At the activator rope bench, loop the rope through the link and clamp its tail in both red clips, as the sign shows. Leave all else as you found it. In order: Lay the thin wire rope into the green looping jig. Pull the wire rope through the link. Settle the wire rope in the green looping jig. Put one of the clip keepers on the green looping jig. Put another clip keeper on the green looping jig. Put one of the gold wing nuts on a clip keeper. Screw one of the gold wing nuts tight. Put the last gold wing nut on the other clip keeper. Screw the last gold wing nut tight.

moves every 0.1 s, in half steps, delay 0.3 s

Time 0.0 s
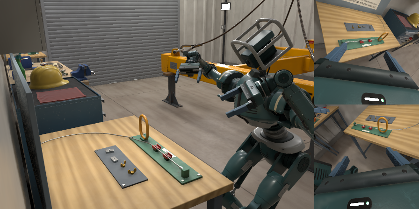C517 R539579609475550417405505532110e589587711 L561576491413547513503478598110e648606453

hold
R500496500 L500496500
R500488500e500488500 L500488500e500488500
R500476500e502474501 L500476500e502476501
R500466500e504462501 L500464500e502464501
R500456500e500456500 L500456500e500456500
R500446500e494454498 L500448500e494450500
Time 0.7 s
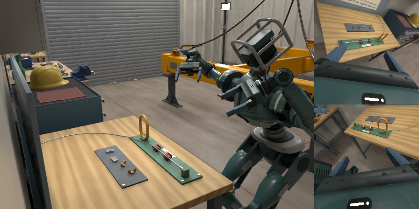C517 R539575609475550417405505532110e588584711 L561572490413547513503478598110e648604453

R500444500e490456498 L500444500e492448499
R500452500e496456499 L500452500e498454499
R500456500e500456500 L500456500e500456500
R500458500e502456501 L500458500e500456500
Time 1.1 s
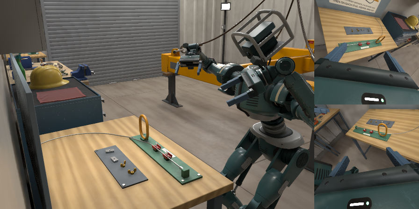C517 R539566609475551417405505532110e587575711 L561563491413547513503478598110e647594453

R500456500e500458500 L500456500e500456500
R500458500e500458500 L500460500e502458501
R500456500e498458499 L500456500e500456500
R500456500e500456500 L500454500e498456499
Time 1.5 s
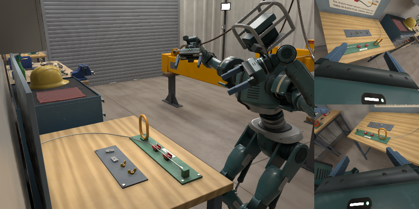C517 R539556609475550417405505532110e587566711 L561553491413547513503478598110e647584453

R500460500e502458501 L500458500e500460500
R500460500e502456501 L500462500e502460501
R500456500e500454500 L500456500e500456500
R500454500e500454500 L500454500e500454500
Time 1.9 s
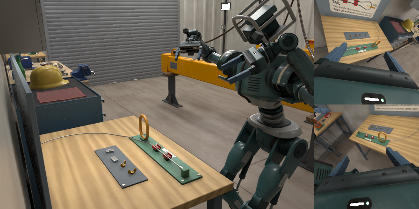C517 R539546609475550417405505532110e587557711 L561543491413547513503478598110e647575453

R500456500e500454500 L500456500e502456501
R500460500e504454501 L500460500e504458500
R500470500e510456502 L500468500e508462501
R500480500e508468501 L500480500e508474501
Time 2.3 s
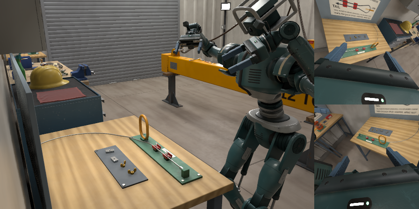C517 R539538609475550417405505532110e587547711 L561535491413547513503478598110e647566453

hold
R500498500
hold
hold
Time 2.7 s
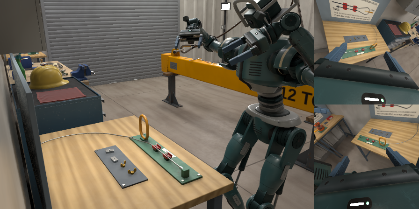C517 R539533609475550417405505532110e589540712 L561530491413547513503478598110e649560453

hold
B503499501
B510494506
B521488512
B532482518
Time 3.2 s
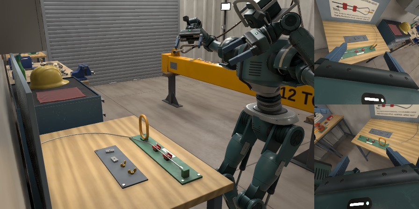C517 R539533609475550417405505532110e588541711 L561530490413547513503478598110e648560453

B542478522
B550474527
B555471529
B558469532
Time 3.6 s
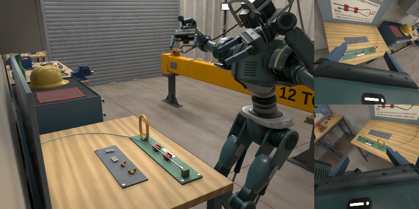C517 R527533606478550416404504528110e568541711 L554530489412547510499478598110e641560455

B558469532
B556471531
B551473528
B544477524
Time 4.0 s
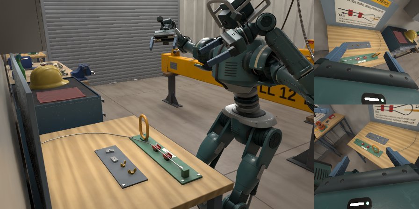C517 R499533599486550415402505519110e530541706 L536530484412547502491478597110e626560459

B537481520
L502498501 B527486514
B515491508
hold
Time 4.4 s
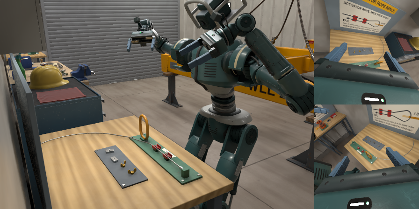C517 R475533590493550414401505511110e499541700 L520530479412547495483478596110e613560460

hold
hold
hold
hold
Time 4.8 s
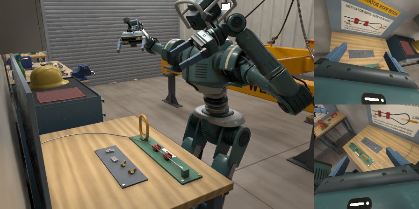C517 R469533587494550414401505509110e494541698 L516530477412547493481478596110e610560460

hold
hold
hold
R491506496500498504464
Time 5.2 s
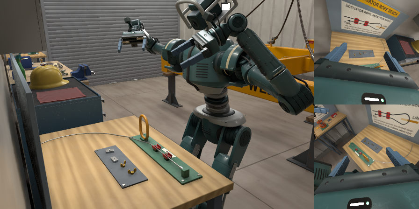C517 R469533587494550414401505509110e494541698 L516530477412547493481478596110e610560460

R477512493498496510500
R457524488497494520500
R438536483497490531500
R416552474501486541500
R401564468505484549500
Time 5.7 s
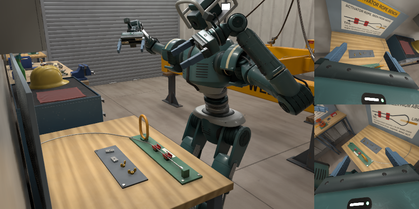C517 R466535586493549413400500507096e493541698 L516530477412547493481478596110e610560460

R393576465509484555500
R394580468513484556500
R394588468521482557500
R396592469527480558500
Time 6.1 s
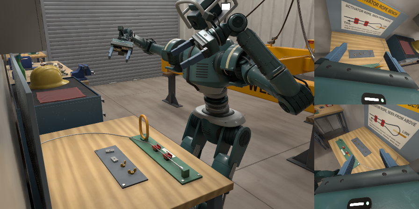C517 R445548579487547413407464495074e484542693 L516530477412547493481478596110e610560460

R399596468533476560500
R403596469536474561500
R405600470543470561500
R408600473547468561500e449532431
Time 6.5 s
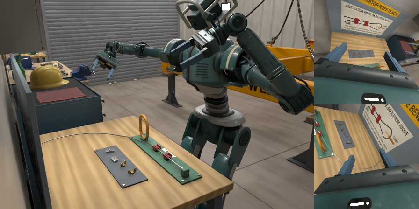C517 R423567572478554419432432473074e471549683 L516530477412547493481478596110e610560460

R412598477550464560500e454528429
R416592478552462559500e458522426
R420586480554460555500
R424582481556456556500
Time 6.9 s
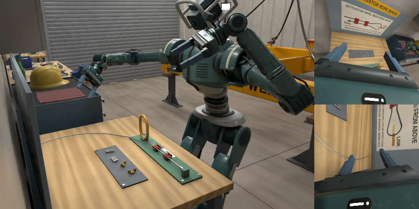C517 R404589565469566432476425438074e460556668 L516530477412547493481478596110e610560460

R427576483555454551500
R430570486554454549500
R432566487553456546500
R440560488548460542500
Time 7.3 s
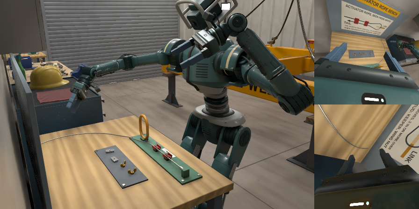C517 R388606560459575448525455414074e453561652 L516530477412547493481478596110e610560460

R453558488535472531500
R469556490520486516500
R481548493
R490532494501498503500
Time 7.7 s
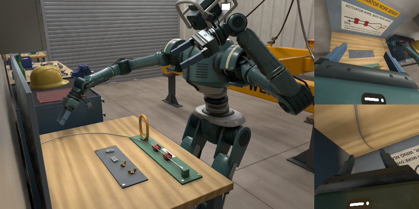C517 R377619558450577460555493417074e451565638 L516530477412547493481478596110e610560460

R494516498
hold
hold
R500500500
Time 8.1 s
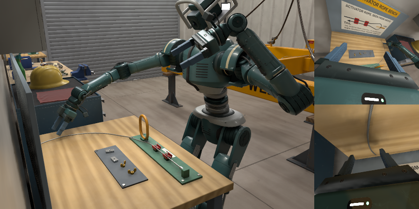C517 R374628556448577462559500419074e451568633 L516530477412547493481478596110e610560460

R500500500500500500460
R501502496500500500460
R505506493500500500460
R505508493500500500460
R503508493500500500467
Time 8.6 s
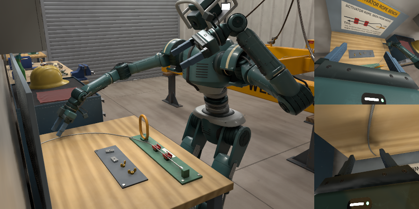C517 R374628555448576462559500419060e451568633 L516530477412547493481478596110e610560460

R504506491
R505506491
R505508493500498500500
R501510496
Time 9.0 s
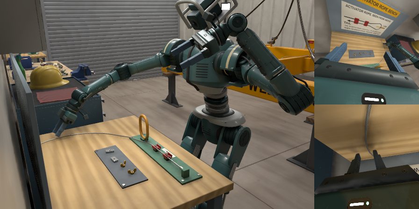C517 R375630554448576462559500419024e451569631 L516530477412547493481478596110e610560460

R501510498
R500510500
R499510502
R499510502
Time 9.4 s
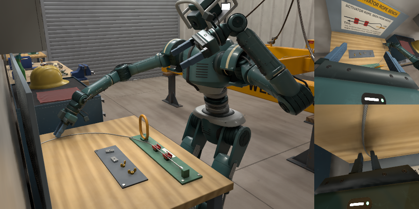C517 R375631553448576462560500420023e451570630 L516530477412547493481478596110e610560460

R500512500
R500514500
R500500500
hold
